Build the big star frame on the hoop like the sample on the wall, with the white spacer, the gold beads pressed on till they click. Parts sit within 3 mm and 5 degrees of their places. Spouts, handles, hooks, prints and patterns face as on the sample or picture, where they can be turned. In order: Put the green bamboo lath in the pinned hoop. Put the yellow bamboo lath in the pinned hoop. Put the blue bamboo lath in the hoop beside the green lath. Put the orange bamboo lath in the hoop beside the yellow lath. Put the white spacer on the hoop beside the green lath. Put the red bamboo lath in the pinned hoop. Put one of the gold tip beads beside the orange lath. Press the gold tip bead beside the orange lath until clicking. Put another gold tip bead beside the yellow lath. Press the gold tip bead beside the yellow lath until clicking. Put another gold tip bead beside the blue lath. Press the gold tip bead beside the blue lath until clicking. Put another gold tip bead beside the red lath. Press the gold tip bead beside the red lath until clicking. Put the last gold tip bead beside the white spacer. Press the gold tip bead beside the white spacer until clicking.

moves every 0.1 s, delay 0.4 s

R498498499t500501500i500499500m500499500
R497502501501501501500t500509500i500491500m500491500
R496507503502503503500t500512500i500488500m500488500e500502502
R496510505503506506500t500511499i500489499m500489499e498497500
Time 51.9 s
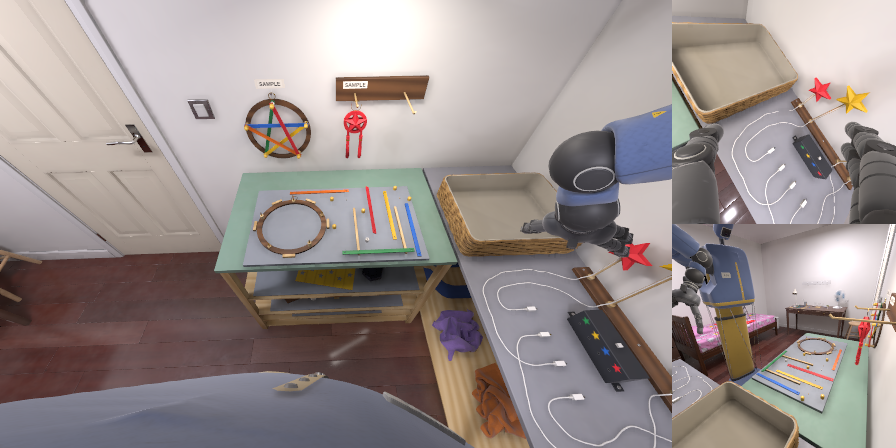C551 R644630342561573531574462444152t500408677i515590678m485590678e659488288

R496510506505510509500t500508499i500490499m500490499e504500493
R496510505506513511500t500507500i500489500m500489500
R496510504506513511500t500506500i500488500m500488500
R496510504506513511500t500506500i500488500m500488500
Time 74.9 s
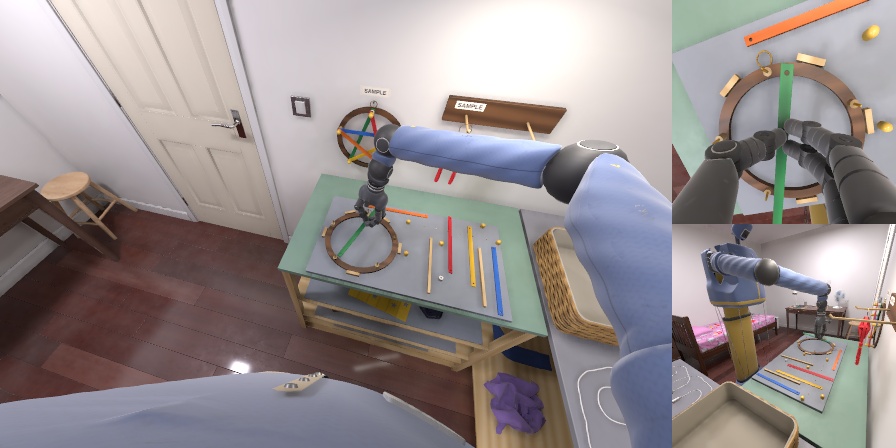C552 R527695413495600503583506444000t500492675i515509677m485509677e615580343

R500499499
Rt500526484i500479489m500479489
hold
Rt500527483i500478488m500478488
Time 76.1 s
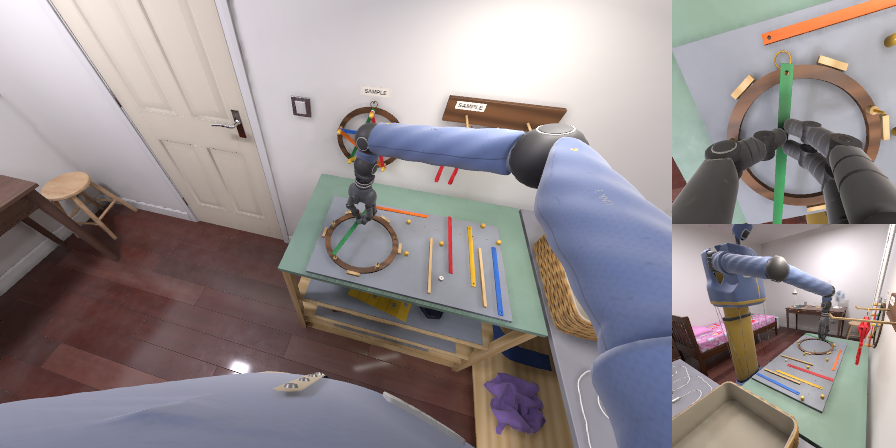C552 R522699417500600500584501446000t500492675i515509677m485509677e599576350

R499505500
R499508499
R499510499
R499511499
R499509500
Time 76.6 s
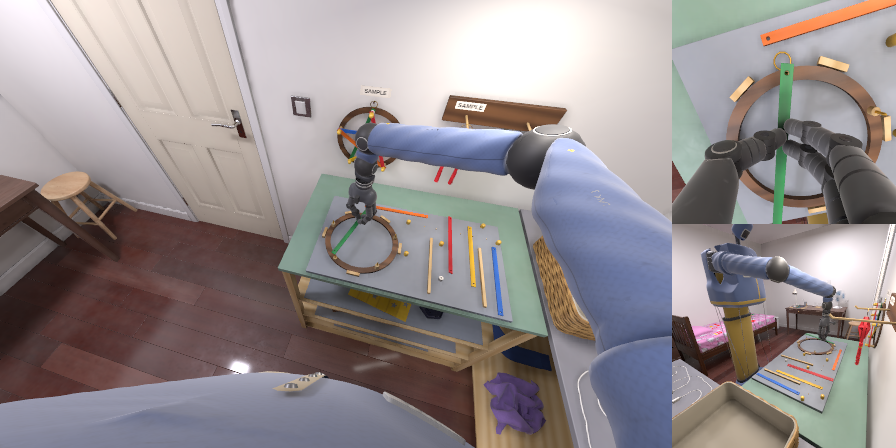C552 R523700418499600499584500445000t500492675i515509677m485509677e598577350

R499510499
R499512499
R499509499
hold
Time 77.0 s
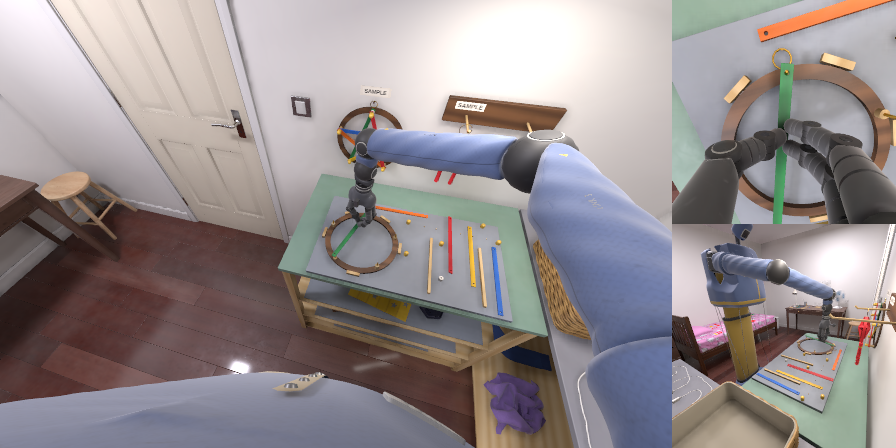C552 R523705418499600499584500445000t500492675i515509677m485509677e597580350

hold
Rt500528482m500477487
Rt500521488i500483491m500483491
Rt500505497i500495497m500495497
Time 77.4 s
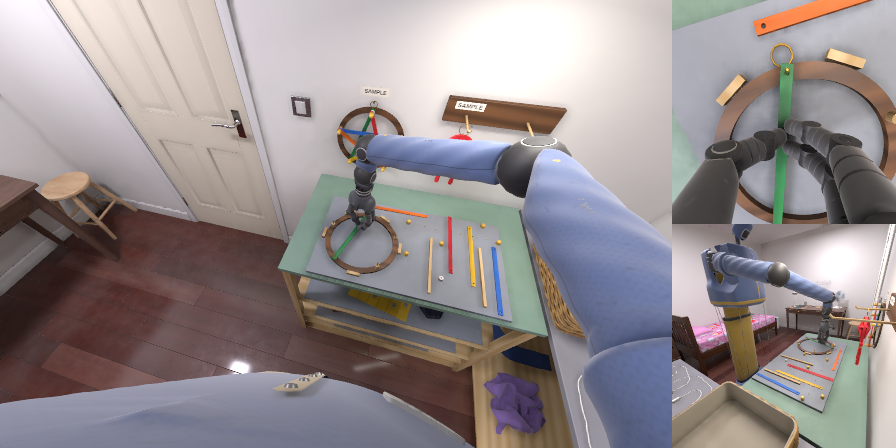C552 R523710418499600499584500445000t500492675i515509677m485509677e596583350

Rt500494501i500504500m500504500
Rt500492502i500506501m500506501
Rt500491502i500507502m500507502
Rt500495501i500504501m500504501
Rt500499500i500501500m500501500
